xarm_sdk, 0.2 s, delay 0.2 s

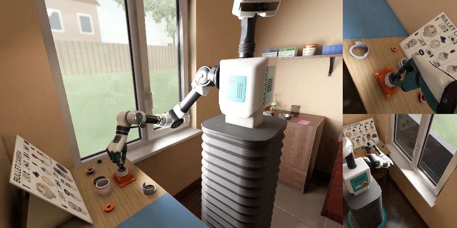R 473 -351 84, 0 0 -100, 87 49 0, 2, tips 15 34 124, 16 59 126, 7 43 68, -10 40 60, -21 40 54. Base. Camera 742 326 520, -64 -72 -28, -74 68 -5
arm.set_servo_cartesian([472.7, -350.7, 84.4, -180.0, 0.1, 119.6])
arm.set_gripper_position(21)
arm.move_thumb(14.9, 33.9, 123.9)
arm.move_index(16.1, 59.1, 125.7)
arm.move_middle(6.6, 43.4, 67.8)
arm.move_ring(-9.6, 39.9, 59.9)
arm.move_little(-20.6, 39.7, 54.2)
base.move(0.0, 0.0, 0.0)

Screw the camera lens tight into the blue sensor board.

arm.set_servo_cartesian([473.3, -350.7, 83.9, -180.4, 0.3, 72.6])
arm.set_gripper_position(0)
arm.move_thumb(17.2, 47.0, 119.6)
arm.move_index(18.1, 45.0, 121.1)
arm.move_middle(6.6, 43.5, 63.2)
arm.move_ring(-10.5, 41.5, 56.3)
arm.move_little(-21.0, 40.7, 52.0)
base.move(-0.1, -0.1, 0.0)
